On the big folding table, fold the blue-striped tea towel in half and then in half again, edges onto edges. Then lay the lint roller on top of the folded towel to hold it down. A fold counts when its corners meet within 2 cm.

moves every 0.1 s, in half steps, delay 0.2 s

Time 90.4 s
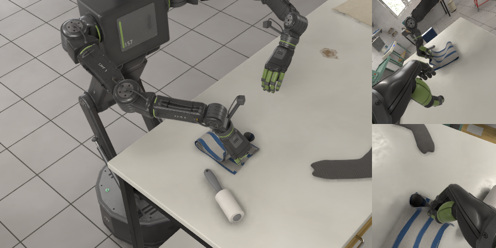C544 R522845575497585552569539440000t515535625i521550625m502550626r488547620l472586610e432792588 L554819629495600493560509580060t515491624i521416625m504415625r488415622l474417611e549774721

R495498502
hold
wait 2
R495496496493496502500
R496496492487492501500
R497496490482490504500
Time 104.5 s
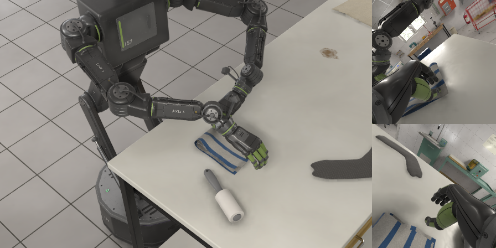C544 R534842560523597496579479443045t515517625i521577626m504577625r488578621l472579609e427792584 L506851610474593473564538567015t515468624i521438626m504438626r488437622l472435609e545796709

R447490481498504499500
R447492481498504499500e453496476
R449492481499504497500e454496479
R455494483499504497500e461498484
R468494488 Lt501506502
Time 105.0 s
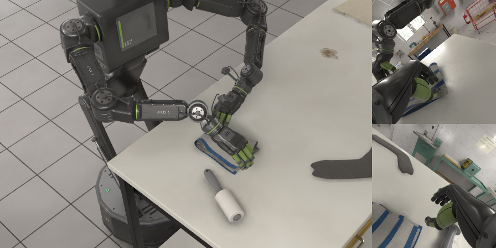C544 R522838555524597494576477439045t515517625i521577626m504577625r488578621l472579609e414791577 L505851610474593473564538567015t515468624i521438626m504438626r488437622l472435609e545796709

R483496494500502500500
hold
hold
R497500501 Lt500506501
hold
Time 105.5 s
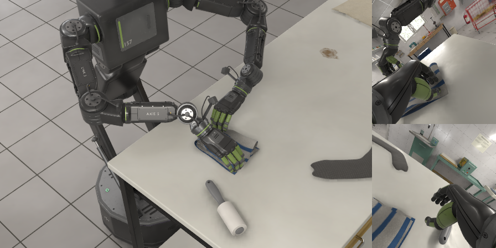C544 R515837552525596492574475438045t515517625i521577626m504577625r488578621l472579609e407790574 L505851610474593473564538567015t515468625i521438626m504438626r488437622l472435609e545796709

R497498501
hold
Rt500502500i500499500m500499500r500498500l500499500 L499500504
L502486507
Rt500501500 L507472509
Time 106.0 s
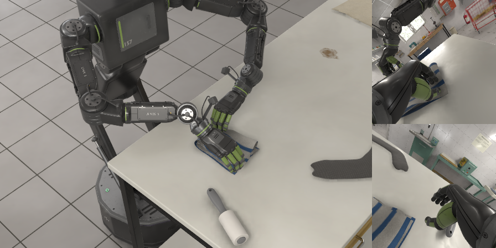C544 R515837552525596492574476438045t515517625i521577626m504577625r488578621l472579609e407791574 L505851610474593473564538567015t515468625i521438626m504438626r488437622l472435609e545796709

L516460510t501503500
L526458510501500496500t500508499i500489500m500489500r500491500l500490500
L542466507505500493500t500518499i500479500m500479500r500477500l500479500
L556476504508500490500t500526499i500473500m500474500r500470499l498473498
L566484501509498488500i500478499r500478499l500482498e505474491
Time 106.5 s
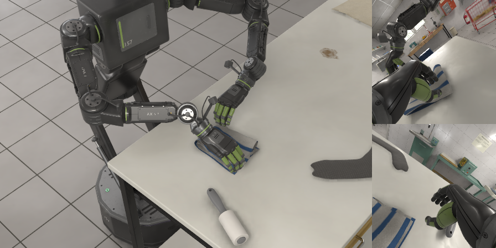C544 R515837552525596492574476438042t515518625i521576626m504576625r488576621l472578609e407790574 L510844612475593473564536567024t515475625i521436626m504436626r488435622l472433609e547792712

R498504506499496504500 L570488496509498486500t500511499i500488499m500487499l502493498e504474482
R501510515499490508500 L569490491509500486500l502497499
R504516525498484512500 L564492481510500484500l500497499
R504522529496480516500 L561496467511500483500m500499500
R504524529496478518500 L554500456513500481500
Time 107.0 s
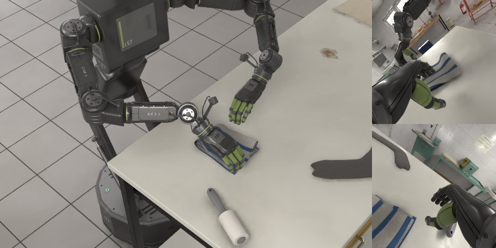C544 R515838553523597493577478440042t515518625i521576626m504576625r488576621l472578609e408790574 L528841612485597481567524570079t515501624i521406625m504407625r488405621l473407608e548786710

R503522531496478518500 L547502447513498481500
R503522531496478518500 L542502445511498483500e479484418
R503524531496478518500 L542502445511498483500e472484409
R503522531496478516500 L537500452510498484500
R504520529495480513500 L526502465507500488500
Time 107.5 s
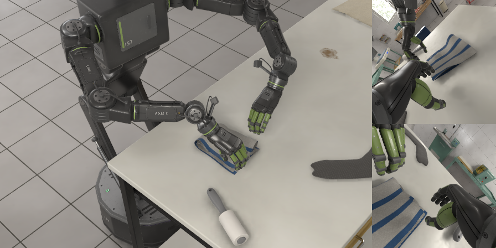C544 R516845561508599492590490458042t515518625i521576626m504576625r488576621l472578609e414789576 L544842600500600492569506572080t515501624i521406625m504405625r488405621l472404607e545783691

R501514520497486509500 L516500480503500491500
L505498493
R497498503
hold
hold
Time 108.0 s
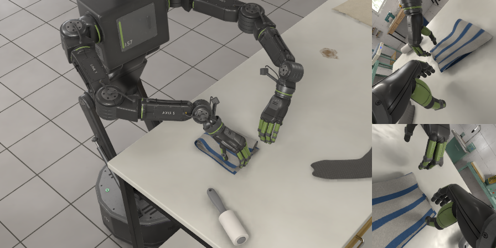C544 R517850567498599489596499472042t515518625i521576626m504576625r488576621l472578609e418789578 L551842592510599498569495572080t515501624i521406625m504406625r488405621l472404607e539781678

R497502501501500503500 L492508499
R497506501 L486518497
R497508503501498503500 L482526496
R497510503 L482528496
R499510504 L484528498
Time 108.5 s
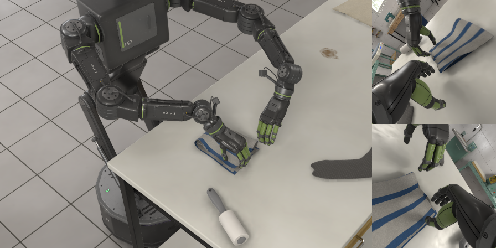C544 R517851567497599490596500472042t515518625i521576626m504576625r488576621l472578609e419789579 L550844592510599498569495573080t515501624i521406625m504406625r488405621l472404607e539783677

R497510501 L489522500
R497510501 L490520503
R497508501 L492518504
R497504501
L497500501
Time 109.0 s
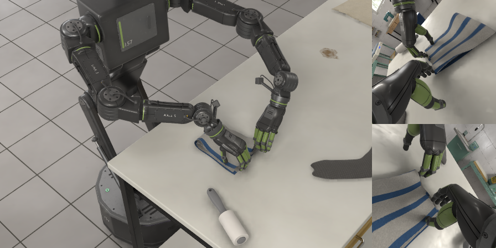C544 R517854567497599490596501473042t515518625i521576626m504576625r488576621l472578609e420791579 L547852591510599498569495573080t515501624i521406625m504406625r488405621l472404607e537787677

hold
Rt500501500
hold
L497504501i501499500
L496506500
Ri500499499
Li500498500
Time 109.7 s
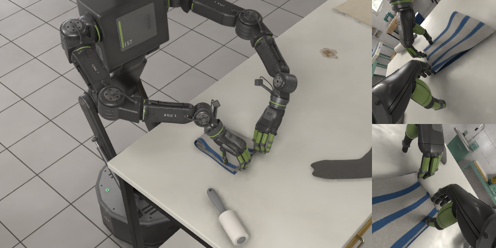C544 R517854567496599490596501473043t515518624i521576626m504576625r488576621l472578609e420791580 L547853591510599497569495573080t515501624i521406625m504406625r488405621l472404607e537788676

Li500498500
Li500498501
hold
Ri500501501
R496504499500506500500t501502500 L497506503
R494504498500512500500t501505500i500496500m500496500r500496500l500496500
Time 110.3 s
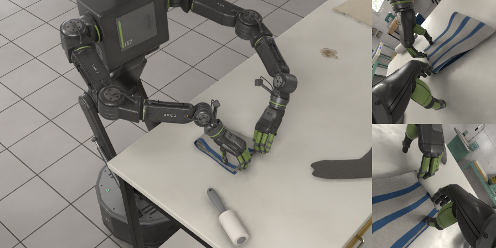C544 R517854567496599490596501473042t515518624i521575625m504576625r488576621l472578609e420791580 L547853591509600497569496573080t515501624i521406626m504406625r488405621l472404607e537788676

R492504497500516500500t501512498i500495499m500497499r500494500l500494500 Li501498499
R492504497500520500500t502523495i500489498m500494499l500494500
R492504497500522500500t503527492i500487497m500493498r500496500l501495500
R493504495500524500500t502516496i500491498r500496500l501496500e509496503
R492502497500522500500t500503500i500496500m500496500r499495500l500495500 Li501499500
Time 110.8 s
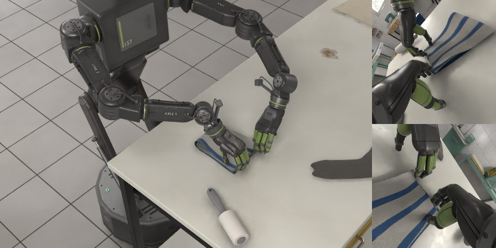C544 R516854567495599491592501462028t515528623i521570625m504572625r488571621l472573609e420791580 L547853591509600496569496573081t515501624i521405625m504406625r488405621l472404607e537788676

R492500497500516500500t499493503i500500501r499495500l500495500
Rt499492503i500501501r500496500
R496502500499504502500t499492503r500496500l500497500
R496502500t499493503i500502501 Li501501500
Rt499493502l500498500
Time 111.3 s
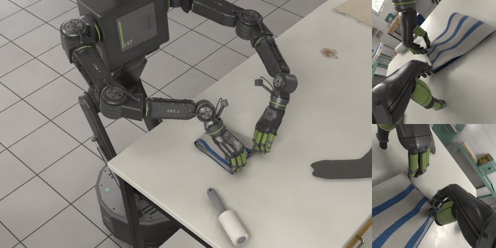C544 R516854566494599492585501448010t516539621i521563624m504566624r487564621l472566609e422791580 L547853591509600496568496573081t515501624i521404625m504406625r488405621l472404607e537788677

Rt500494502m500500501
Rt500494502r500499500
Rt500494502i500502501 Li502501500
Rm500499500l500499500 Li502502500
Li502502501
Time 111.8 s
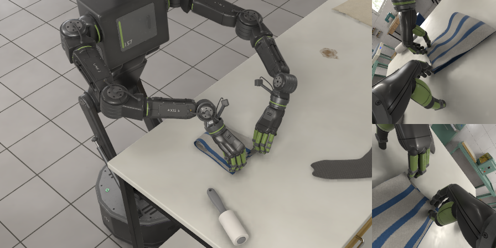C544 R516854566494599491585501447014t515535622i521564624m504566625r487561621l472563609e422790580 L547853591509600497568496573081t515501624i521405625m504406625r488405621l472404607e537788677

Ri500501500r500499500 Li501502501
hold
Li501502501
hold
R492504497
R490504492
R488504487
R487504484
R489504483
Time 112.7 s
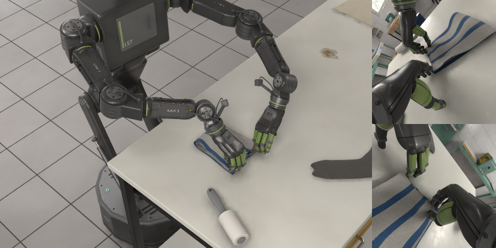C544 R515854565493599491585501447015t517534623i521564625m504565625r487560621l472562609e422790580 L547853591509600496568496573081t515501624i521405626m504406625r488405621l472404607e537788677

R488504485 Li500503500
R490504488
hold
R493504495500500500500
hold
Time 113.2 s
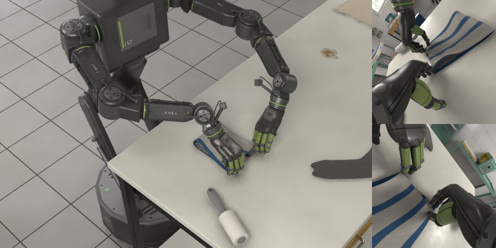C544 R514854562493599492585501447018t517531624i521564625m504565625r487560621l472562609e420790579 L547853591509600496568496573081t515501624i521406625m504406625r488405621l472404607e537788677

hold
hold
R494492498
R494480500 Li501503500
R488462509t499492501i500507501m500506501r500508502l500505501
R480452518t499481501i500518501m500517501r500516502l499520502
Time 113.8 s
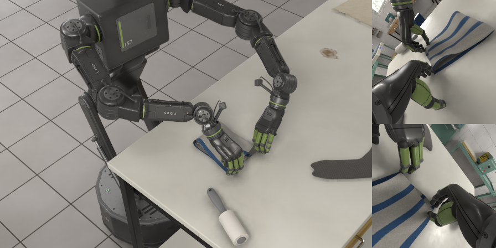C544 R513853562493599492585501447019t516531624i521565625m504565625r487560621l472562609e420790579 L547853591509600496569496573080t515501624i521406625m504406625r488405621l472404607e537788676

R473458526501508498500t499475500i500523500m500524500r500528500l498526500
R469472531501518498500t500480499i500518499m500519499l500522497
R462486539503524499500t500489499r500514499l502511497e486494493
R458494544503528499500r500506499l502505499e489494494
R456496545502532501500i500501500e492502497 Li501502501
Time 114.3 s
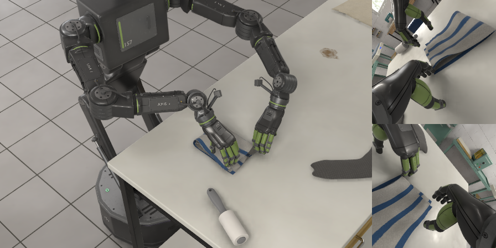C544 R507844568494600492579500439069t515505624i521589625m504589625r487588622l471590609e414786576 L546853590509600497568496573080t515501624i521406625m504406625r488405621l472404607e537788677

R458498544504530501500e494510500
R465498536503526499500e497510501
R473500528502520501500e500502500
R486498516502510501500e504502501
hold
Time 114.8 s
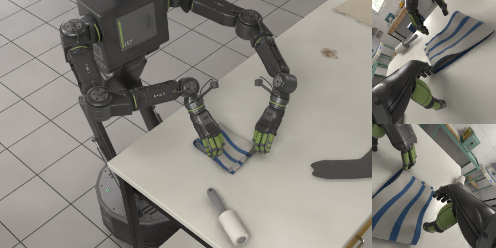C544 R497844579494600496561500421073t515503624i521591625m504591625r487592621l473591609e411787575 L547853591509600496568496573080t515501624i521406625m504406625r488405621l472404607e537788677

hold
hold
hold
hold
R500500487503496503500 L501494498
R506504472506490507500 L503480492
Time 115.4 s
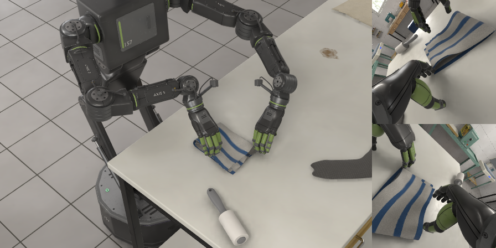C544 R496844580494600497559501419073t515503624i521591625m504591625r487592621l473591609e411787575 L547853591509600496568496573080t515501624i521406626m504406625r488405621l472404607e537788677

R509508465507488509500 L500468483
R509510463507488509500 L491466478499500497500i499499499e488476474
R507512469505492504500 L474474471498500495500e487482476
R506516479502496501500 L461486467494500493500e488492481
R505518487 L456498469494500493500i500499500e488502481
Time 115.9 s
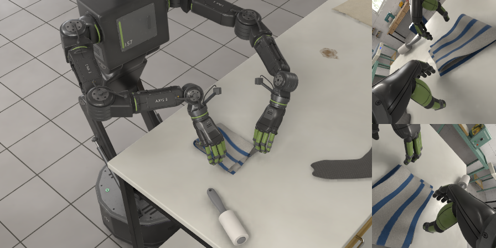C544 R498846572487599502565510425073t515503624i521591625m504591625r487592621l473591609e412787575 L546848586511599497568495573080t515501624i521407625m504406625r488405621l472404607e536785673

R506518489 L461504477496500494500
R502518494 L471514487497500497500
R501516498 L481520495
R500516500 L485522501
R497514501 L489520502
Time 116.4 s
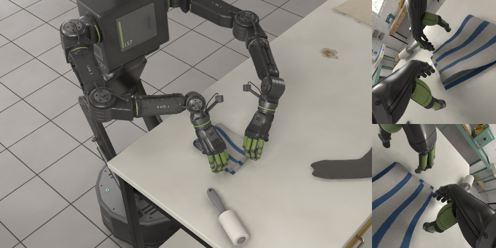C544 R500851568486599502566511426073t515503624i521591625m504591625r487592621l473591609e413789576 L537850579515599493568495573080t515501624i521406625m504406625r488405621l472404607e534784670

R497506501 L493512502
hold
L499502504
Li500499500
Ri500500501
hold
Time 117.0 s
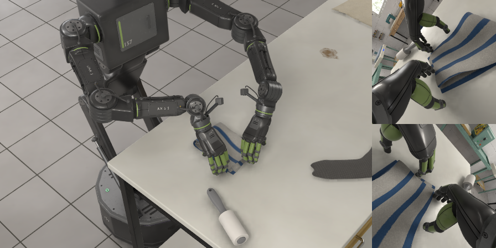C544 R500854568487599501566510425073t515503624i521591625m504591625r487592621l473591609e413790576 L536853579515599493568495573080t515501624i521406625m504406625r488405621l472404607e533787670

L499504504
Li501498500
Ri500501500
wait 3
R501504498
R506504496
R510504495i500502499 L497504501
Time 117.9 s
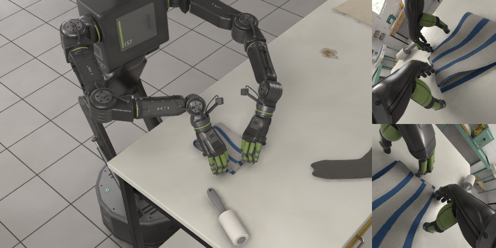C544 R500853568487599501566509425073t515503624i521590626m504591625r487592621l473591609e413790576 L536853579514599492568496573080t515501624i521406625m504406625r488405621l472404607e533787670

R512504496i501503499 Li502499500
R511502498
R511502500i501504500 Li502499500
Li501499500
Ri501503500 Li501499500
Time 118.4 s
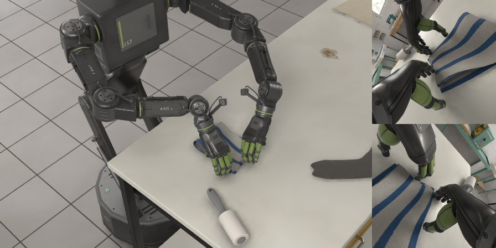C544 R503854567487599501566510425072t515503624i521590625m504591625r487592621l473591609e416791578 L536853579514599492568496573080t515501624i521406625m504406625r488405621l472404607e533787670

Li501499501
hold
L499502504
L499490504i501498500
L499472504
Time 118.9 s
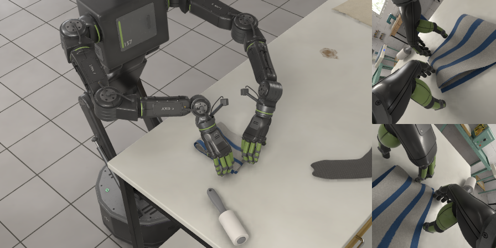C544 R504854567487599501566509425073t515503624i521592625m504591625r487592621l473591609e417791578 L536853579514599492568496573080t515501624i521406626m504406625r488405621l472404607e533787670

L502458511502500501500i500499499
L506454525503500503500i499501499
L512466543505500504500e523476530
L516484555506500507500
L516500555508500507500
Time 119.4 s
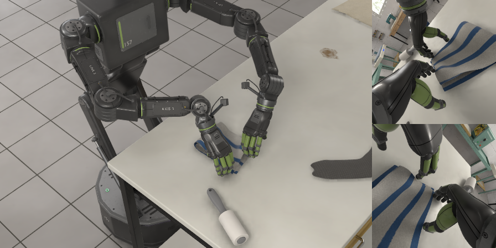C544 R504854567487599501566509425073t515503624i521591625m504591625r487592621l473591609e417791578 L537846582514599494568495573081t515501624i522405626m504406625r488405621l472404607e536783673

Ri501501500 L511512545506500507500
L506522525503500503500
L502530511
Ri501500501 L500530504
L499526502
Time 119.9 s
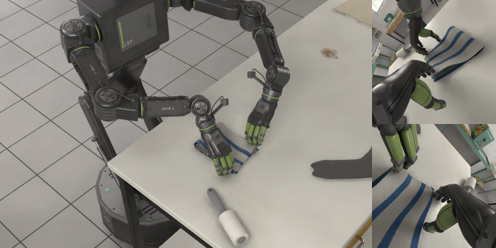C544 R504854567487599501566509425073t515503624i521592625m504591625r487592621l473591609e417791578 L540847594509600499568495573080t515501624i521406625m504406625r488405621l472404607e541783682

L499514502
R497502503 L497502501
R497492503 L497486501
R497480503 L497474501
R498466499i500499499 L499458502
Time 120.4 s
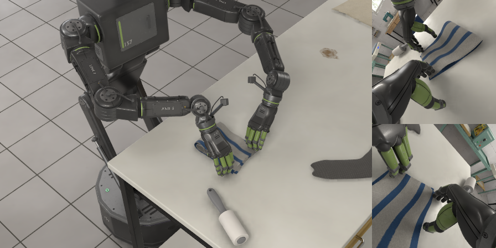C544 R504853567487599501566509425073t515503624i521591626m504591625r487592621l473591609e417790578 L541852594509600499568495573080t515501624i521406625m504406625r488405621l472404607e540786681

R497454497i499499499e502472494 L498448506e506470502
R494450487 L501446513
R494452476 L503450520
R494464475 L506462519
R495474479 L503474514
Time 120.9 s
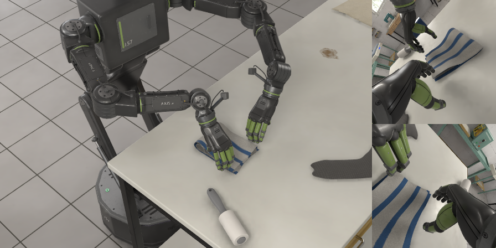C544 R504845566487599502566510425073t515503624i521591625m504591625r487592621l473591609e417785577 L541842595509600499568495573080t515501624i521406625m504406625r488405621l472404607e542780684

R496486488 L501486509
hold
hold
R497498501
Rt500506500i500494500m500495500r500495500l500495501 L497496503
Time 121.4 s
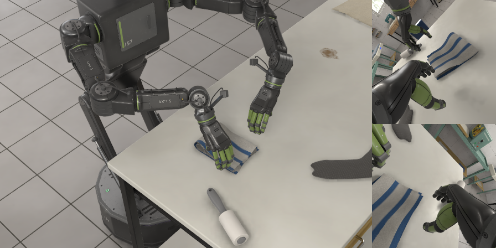C544 R503839561486599502566510425073t515503624i521591625m504591625r487592621l473591609e416783576 L542836598509600499568495573080t515501624i521406625m504406625r488405621l472404607e544777687

R496496492496492499500l500495501 L503492514499498502500
R495494485492482499500t500506500i500494500m500495500r500495500l499497500 L512484526501496503500
R495490479490474498500t500501500i500499500m500499500r500495500l499500499 L519476541500492504500
R494490475488470498500t500508500i500496500m500498500l499502498 L523468553500490504500e515484552
R493490472487470500500t500503500i500498500m500497500l499504498 L528466562500488506500e515482557
R493490474487470500500t500507500i500496500l499502498 L528466562500488506500
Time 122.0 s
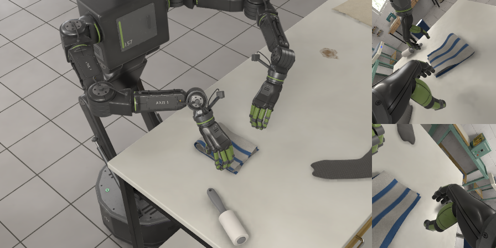C544 R503838558487599496574507433061t515509624i521584625m504586625r487585621l473582611e413782575 L545834603507600499566496575080t515501624i521406625m504406625r488405621l472404607e546776693

R493490472488468498500t500498500i500500501 L528466562502488507500
R493492472488468498500t500498500 L527466555500490506500
R494496470486470497500i500501500e485494494 L522474544500492504500
R494496470486470497500 L514482533501494503500
R492496469487468500500 L505488517
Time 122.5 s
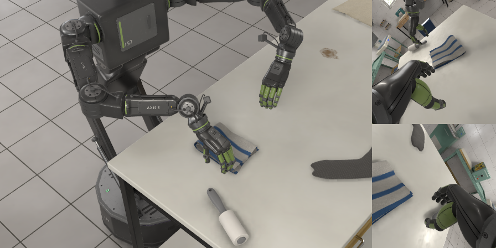C544 R502836549491598481591500458055t515512624i521582626m504583625r487583621l472585609e407782572 L553825619501600499558500582080t515501624i521406625m504406625r488405621l472404607e549772710

R490498469487468500500
R492500465488470498500
R493502468488470498500
R493504468487468500500 L497498501
R491504467485468499500
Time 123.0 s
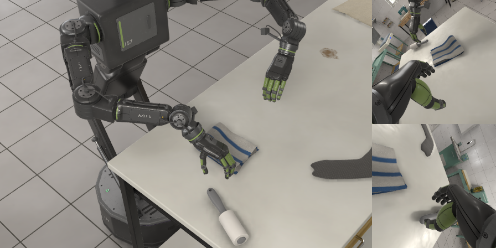C544 R501836540499595468599496486056t515512624i521582625m504583625r487583621l472585609e403781571 L555823624500600500556500583080t515501624i521406625m504406625r488405621l472404607e549772714

R492504465486468497500
R490506464486470497500
R490506464485470499500
R492508465487470500500
R494506470487472500500
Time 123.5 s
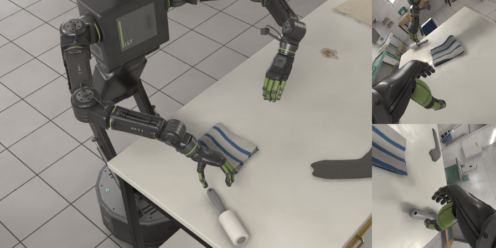C544 R500838530511591459598495517056t515512624i521582625m504583625r487583621l472585609e402785571 L555823624500600500556500583080t515501624i521406625m504406625r488405621l472404607e549772714

R493506478490476498500
R494502487494486500500
hold
hold
hold
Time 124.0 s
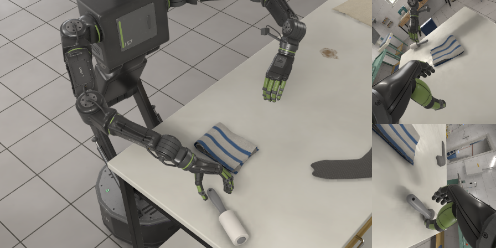C544 R500840523521587455592497538056t515512624i521582625m504583625r487583621l472585609e405790573 L555823624500600500556500583080t515501624i521406625m504406625r488405621l472404607e549772714

hold
hold
R498512499
R501526496
R502536494
R503538492t500506500i500494500m500494500r500494500l500493500
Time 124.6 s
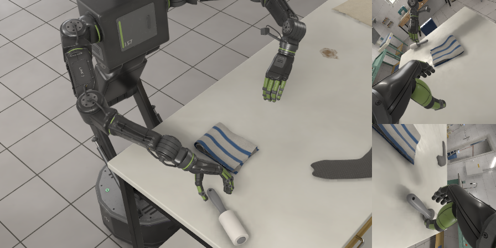C544 R500841522521587455592498539056t515512624i521582625m504583625r487583621l472585609e406790574 L555823624500600500556500583080t515501624i521406625m504406625r488405621l472404607e549772714

R502538494t500512500i500488500m500488500r500488500l500487500
R501530496498498499500t500512500i500488500m500488500r500488500l500487500
R499518497t500510500i500488500m500488500r500488500l500487500
Rt500509500i500489500m500489500r500489500l501495500
R497496503t500509500i500494500m500495500r500495500l501495500
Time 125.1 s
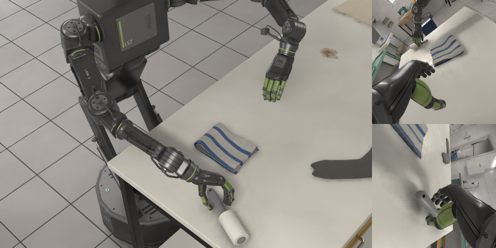C544 R502851520522587455592498539035t515521624i521572626m504572625r487572622l472573609e413795577 L555823624500600500556500583080t515501624i521406625m504406625r488405621l472404607e549772714

Rt500503500i500496500m500495500r500496500l500496500
Rt501510497i500494498m500496498r500495500l500493500
Rt502522492i499487496m500493497
Rt503526489i499486494m500492496
Rt502523492i499488496r501496499
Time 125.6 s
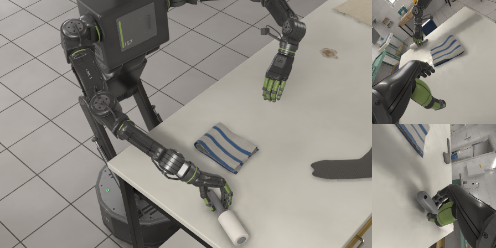C544 R502852520522586455592498540020t515528625i521562626m504564626r487561622l472563609e414795578 L555823624500600500556500583080t515501624i521406625m504406625r488405621l472404607e549772714

Ri500486495m500490497l500498500
hold
Ri499487496m501491497
Rt500521493i499489496m501492497
Rt500519494i499490497m501493498r500498499
